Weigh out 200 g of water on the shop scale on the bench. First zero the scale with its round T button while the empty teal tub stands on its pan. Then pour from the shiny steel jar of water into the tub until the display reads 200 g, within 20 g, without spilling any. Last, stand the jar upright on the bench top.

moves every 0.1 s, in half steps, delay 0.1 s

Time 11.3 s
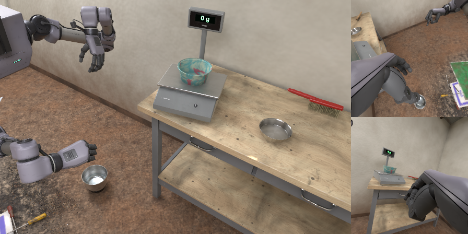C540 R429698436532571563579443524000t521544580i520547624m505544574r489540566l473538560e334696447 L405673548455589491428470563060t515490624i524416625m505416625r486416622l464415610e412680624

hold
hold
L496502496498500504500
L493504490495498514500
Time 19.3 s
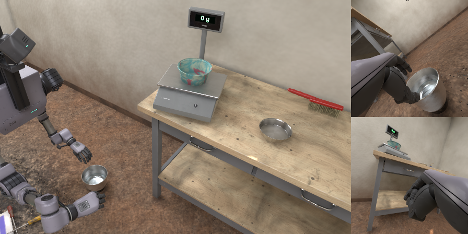C540 R429772436532571563579443524000t521544580i520547624m505544574r489540566l473538560e334769447 L361880582538588470431548555060t515491624i524416625m505416625r486416622l464416610e292780619

R500506500
L500504500
hold
hold
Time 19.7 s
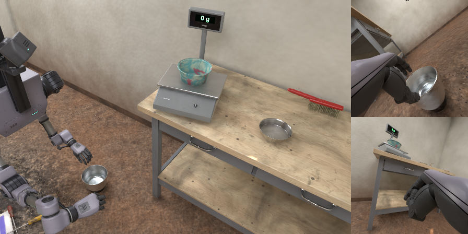C540 R429774436532571563579443524000t521544580i520547624m505544574r489540566l473538560e334772447 L361882582538588470431548555060t515491624i524416625m505416625r486416622l464416610e291782619

hold
L504518498
L506538496t500498500i500502500m500502500r500502500l500501500
L510556493t500495500i500505500m500505500r500505500l501504500
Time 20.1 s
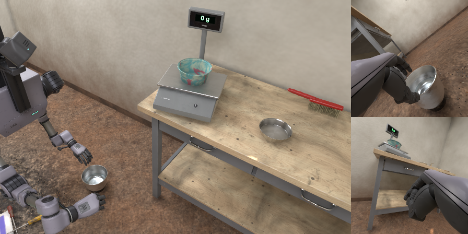C540 R428774436532571563579443524000t521544580i520547624m505544574r489540566l473538560e334772447 L361885582538588470431548555060t515490624i524416625m505416625r486416622l464416610e292783619

L512566491t500489500i500505500m500503500l501504500
L510564493t500499500i500501500m500501500r500501500l500499500
L506560496t500499500i500502500m500503500r500502500l500501500
L502554500t500498500i500505500m500506500r500506500l501505500
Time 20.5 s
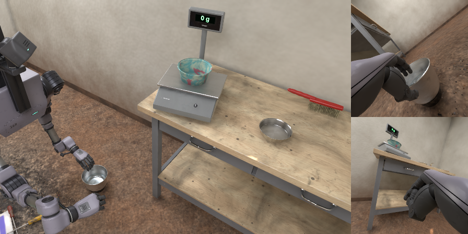C540 R429774436532571563579443524000t521544580i520547624m505544574r489540566l473538560e334772447 L364898581538587470432549554050t515484625i523420625m505419625r486420622l465418610e302792612

L500548500t500493500i499509500m500509500r501509500l502509500
L498538502t500490500i499510500m500510500r501510500l502510500
L498526502t500496500i500505500m500505500r500505500l500501500
L496514504t500496500i500504500m500505500r500504500l499497500
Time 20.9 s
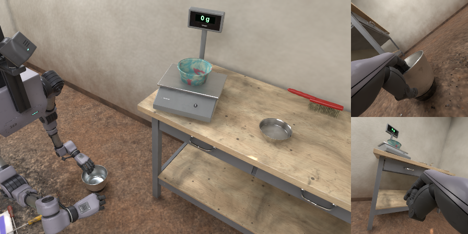C540 R429774436532571563579443524000t521544580i520547624m505544574r489540566l473538560e334772447 L364907580538587470432549555032t515477625i523430626m505430625r487430622l466425610e312800605

Lt500497499m500501500l500499500
L496502508500498502500t501483496i499509498m500504499l500499500
Lt503471490i499516495m500508497
Lt503473490i499515495m500509497l500501500
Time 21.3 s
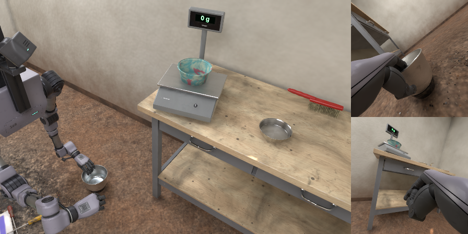C540 R429774436532571563579443524000t521544580i520547624m505544574r489540566l473538560e334772447 L364908580538588470431548555015t516466622i522437624m505434625r487433622l465421609e315801603

L498500504t499512504i500495502m500498501r500501500l500501500
Li501493503m500498503r500505500l500501500
Lm500501502
Lr500505500
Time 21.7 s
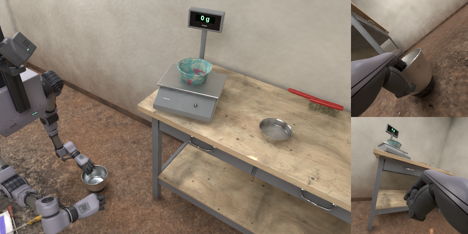C540 R429774436532571563579443524000t521544580i520547624m505544574r489540566l473538560e334772447 L363908580538588470431548555018t515469624i522436625m505436625r488436622l465420609e314801603

Li500499500m500505500r500505500l500501500
Lm500505500r500505500
Lm500505500r500501500
Lm500505500r500500499
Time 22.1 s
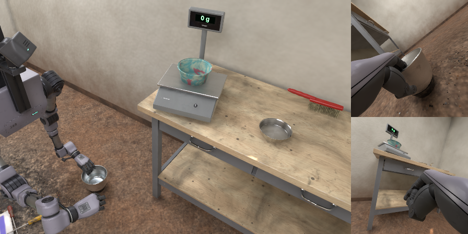C540 R429774436532571563579443524000t521544580i520547624m505544574r489540566l473538560e334772447 L364908580538588470431548555018t515472625i522435626m505443625r488440622l465420609e315801603

Lt500496499i500503499m500501499r500503499l500501500
Lt502479494i499512497m500505497r500504499l500502500
Lt504465485i498519493m500509495r500505498l500503500
Lt505465481i498519492m500511494r501507498l500504500
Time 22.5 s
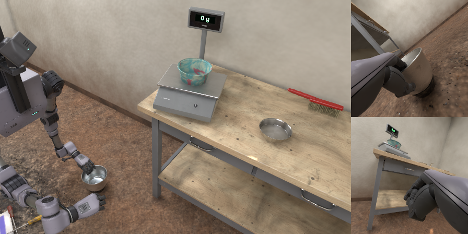C540 R429774436532571563579443524000t521544580i520547624m505544574r489540566l473538560e334772447 L364908580538588470431548555002t516460622i521443624m505445625r488440622l465421609e315801603

Lt504472484i499513494m500511494r501507497l500505501
Lt504472485i499515494m500513494l500505501
Li499516493l500504500
Lt503472484m500513494l500502500
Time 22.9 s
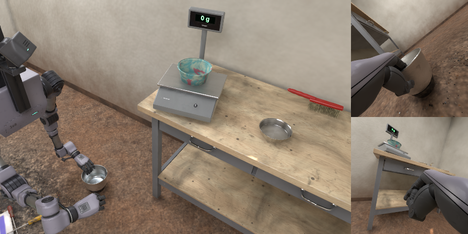C540 R429774436532571563579443524000t521544580i520547624m505544574r489540566l473538560e334772447 L363909580538588470431548555000t516458621i521444624m505445625r488441622l466423610e315801603

Ll500502500
hold
hold
L500488508498498498500
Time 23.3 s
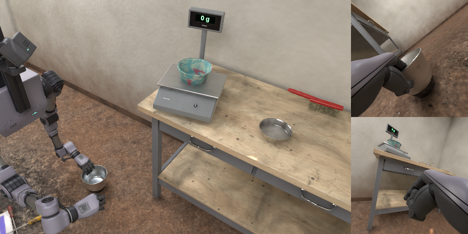C540 R429774436532571563579443524000t521544580i520547624m505544574r489540566l473538560e334772447 L363909580537588470431548555000t516458621i521444624m505446625r488441621l466423609e315801603

L500476508496498496500
L498460508494498494500
L498448506494500492500
L500448504493500490500
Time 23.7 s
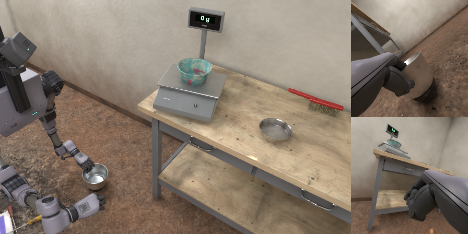C540 R429774436532571563579443524000t521544580i520547624m505544574r489540566l473538560e334772447 L363903581539587469432550554000t516459622i521444624m505447625r488443621l466424609e311799606

L502456500493498490500m500510494r500503499l499502500
L502464498494498492500l499502500
Ll499502500
L502492500t504470483l499502500
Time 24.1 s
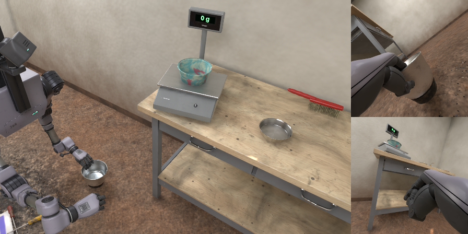C540 R429774436532571563579443524000t521544580i520547624m505544574r489540566l473538560e334772447 L363896581542585467434553552000t516459622i521444624m505447625r488443621l466425609e303794611

Ll499502500
Lt503470483l499502500
Ll498502500
L502496498l498502500
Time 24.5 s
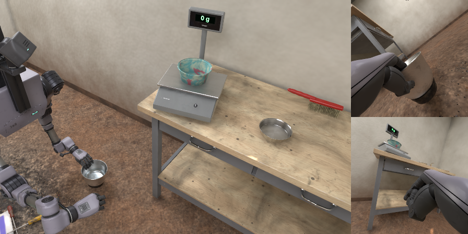C540 R429774436532571563579443524000t521544580i520547624m505544574r489540566l473538560e334772447 L363896581542584467434554552000t516459622i521444624m505448625r488443621l466425609e303794611

L513498489l498502500
L531500474l498502500
L558502453l498502500
L581502434496500494500l498502500
